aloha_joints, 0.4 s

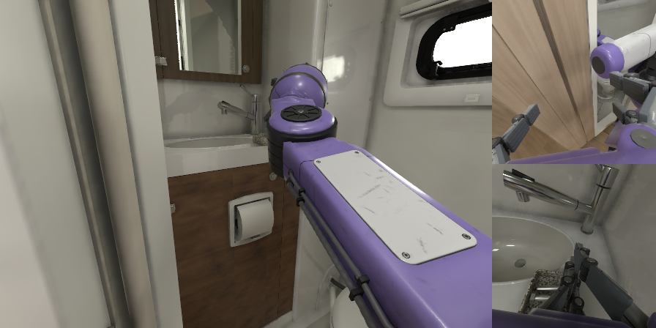R joints 146 40 83 40 128 69 -44, 922 -508 66, 83 -9 -55, -10 -99 0, 0. L joints 55 91 82 127 -43 97 29, 306 226 132, 55 -70 -45, -78 -62 0, 128. Torso joints 176. Camera 259 -45 129, 84 -47 -26, -48 -88 0
[0.964, 1.583, 1.433, 2.220, -0.753, 1.693, 0.514, 1.00, 2.546, 0.692, 1.457, 0.690, 2.230, 1.204, -0.766, 0.00, 0.176]

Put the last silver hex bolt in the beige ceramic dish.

[0.964, 1.584, 1.431, 2.220, -0.753, 1.692, 0.514, 1.00, 2.479, 0.584, 1.448, 0.831, 2.252, 0.973, -0.676, 0.00, 0.176]
